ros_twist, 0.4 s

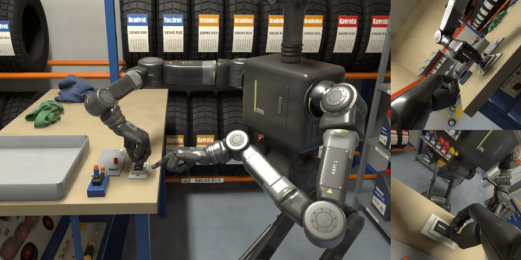R 456 -194 54, 1 -1 -100, -85 53 -1, 5, tips 14 36 124, 23 55 125, 6 56 125, -10 43 56, -22 42 51. L 427 -22 57, 55 -17 -82, -62 58 -53, 0, tips 32 -78 95, 28 -106 124, 5 -40 64, -10 -38 59, -22 -37 55. Base. Camera 857 812 580, -49 -79 -37, -85 52 1

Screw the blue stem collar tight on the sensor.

right_twist: {linear: {x: -0.002, y: -0.003, z: 0.001}, angular: {x: 0.01, y: 0.00, z: -2.13}}
right_gripper: {position: 0.000}
right_thumb: {thumb_x: 0.000, thumb_y: 0.000, thumb_z: 0.000}
right_index: {index_x: 0.000, index_y: 0.000, index_z: 0.000}
right_middle: {middle_x: 0.000, middle_y: 0.000, middle_z: 0.000}
right_ring: {ring_x: 0.000, ring_y: 0.000, ring_z: 0.000}
right_little: {little_x: 0.000, little_y: 0.000, little_z: 0.000}
left_twist: {linear: {x: -0.001, y: -0.003, z: 0.000}, angular: {x: 0.00, y: 0.00, z: 0.00}}
left_gripper: {position: 0.000}
left_thumb: {thumb_x: 0.000, thumb_y: 0.000, thumb_z: 0.000}
left_index: {index_x: 0.000, index_y: 0.000, index_z: 0.000}
left_middle: {middle_x: 0.000, middle_y: 0.000, middle_z: 0.000}
left_ring: {ring_x: 0.000, ring_y: 0.000, ring_z: 0.000}
left_little: {little_x: 0.000, little_y: 0.000, little_z: 0.000}
cmd_vel: {linear: {x: 0.000, y: 0.000}, angular: {z: 0.000}}
